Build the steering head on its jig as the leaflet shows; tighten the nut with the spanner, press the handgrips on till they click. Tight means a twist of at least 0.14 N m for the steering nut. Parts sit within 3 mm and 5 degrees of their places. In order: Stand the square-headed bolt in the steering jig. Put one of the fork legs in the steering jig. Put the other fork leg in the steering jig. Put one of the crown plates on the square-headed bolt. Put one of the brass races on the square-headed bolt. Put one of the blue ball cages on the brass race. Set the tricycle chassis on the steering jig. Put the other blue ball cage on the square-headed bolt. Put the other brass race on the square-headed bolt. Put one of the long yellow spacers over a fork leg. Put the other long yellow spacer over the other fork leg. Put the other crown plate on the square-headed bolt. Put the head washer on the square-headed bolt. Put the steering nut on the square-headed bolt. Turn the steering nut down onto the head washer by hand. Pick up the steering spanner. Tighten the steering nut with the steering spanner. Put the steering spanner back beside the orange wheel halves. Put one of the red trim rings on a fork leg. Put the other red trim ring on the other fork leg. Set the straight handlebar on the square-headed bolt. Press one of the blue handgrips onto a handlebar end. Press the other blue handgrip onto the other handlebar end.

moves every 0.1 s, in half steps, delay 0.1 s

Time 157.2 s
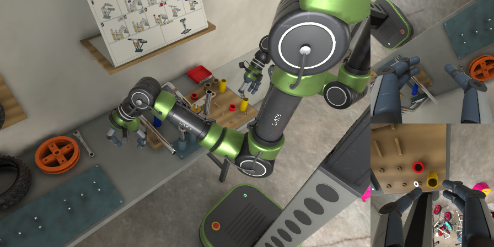C550 R579713475500600499577500563040t500471645i512528647m488528647e641650415 L459681378500600500400500493049t500534646i512468647m488468646e554652350

R500546498t500503499i500497499m500497499
R500540498t500502500i500497500m500497500
R502536498t500505500i500496500m500496500
R502524498i500496501m500496501
Rt500504500i500496500m500496500
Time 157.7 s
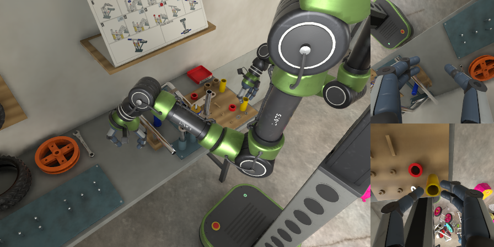C550 R579722475500600500578500563031t500475645i512523646m488524646e640651416 L459681378500600500400500493049t500534646i512468647m488468646e554652350

Rt500505500i500495500m500495500
Rt500505500i500495500m500495500
Rt500499500i500499500m500499500
R502498498t500503499i500498499m500498499
R502488500t500506497i500495498m500495498
R502478500t500509497i500494498m500494498
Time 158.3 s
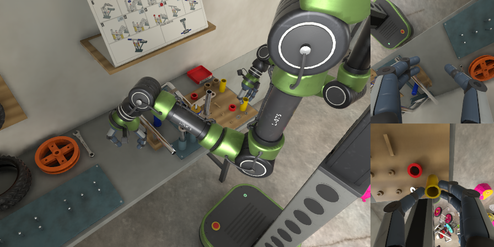C550 R579723475500600500578500563025t500478645i512520647m488520647e640651416 L459681378500600500400500493049t500534646i512468647m488468646e554652350

R502472500
R502472498i500493498m500494498
R500480498
hold
hold
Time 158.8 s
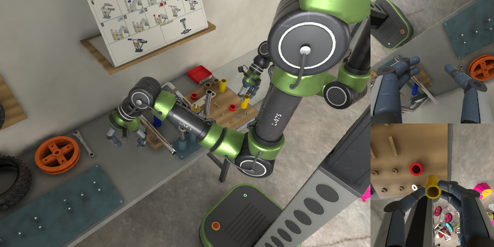C550 R579718475500600500578500563023t500479645i512520646m488520646e641650415 L459681378500600500400500493049t500534646i512468647m488468646e554652350

hold
R502498500
hold
R496490492500500502500
R485476475498500502500
R470456456496500502500
R454436437494500500500
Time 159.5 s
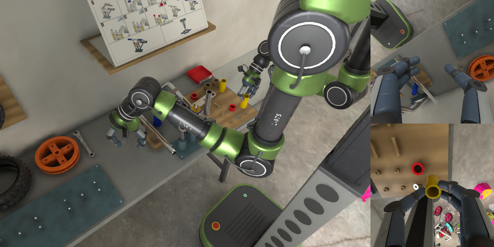C550 R578716474500600500578500563023t500479645i512520646m488520646e641650415 L459681378500600500400500493049t500534646i512468647m488468646e554652350

R442422423494500500500
R437412414494500500500
R435410412494500500500
R435408412494498500500
R433408414
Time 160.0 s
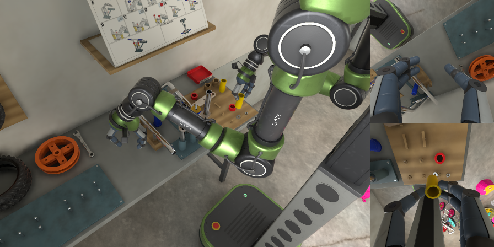C550 R567701459500600497578502563023t500479645i512520646m488520646e645650416 L459681378500600500400500493049t500534646i512468647m488468646e554652350

R433408414496498500500
R429408416496498498500
R429408416
R425408418498498498500
R422410419500498498500
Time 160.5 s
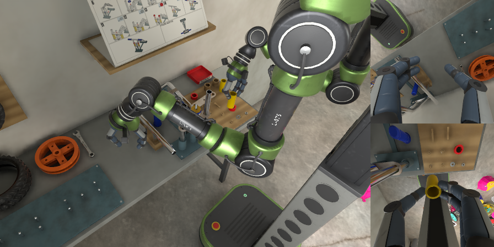C550 R552683442502600495577502564023t500479645i512520646m488520646e641651423 L459681378500600500400500493049t500534646i512468647m488468646e554652350

R418412421500496498500
R414414423502496498500
R410418427502496498500
R404420428
R398426436504498500500
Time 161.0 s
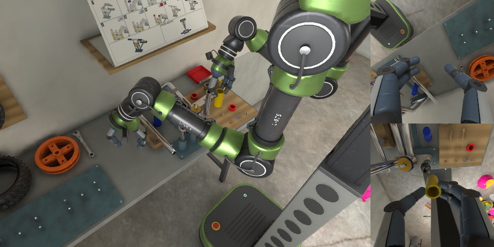C550 R535666427504600496576499565023t500479645i512520646m488520646e621651429 L459681378500600500400500493049t500534646i512468647m488468646e554652350

R391434442506498502500
R389446452508498504500
R388460464506500506500
R407482477506500506500
R441506489
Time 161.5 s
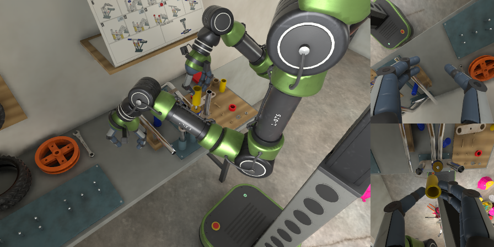C550 R512653416504600501575497566023t500479645i512520646m488520646e596644427 L459681378500600500400500493049t500534646i512468647m488468646e554652350

R470518496502500504500
hold
hold
hold
R504500500500500502500
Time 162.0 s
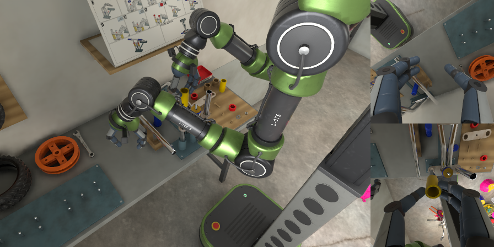C550 R504655414501600502575498566023t500479645i512520646m488520646e591642426 L459681378500600500400500493049t500534646i512468647m488468646e554652350

hold
hold
R504506500
R506512500
R506518500
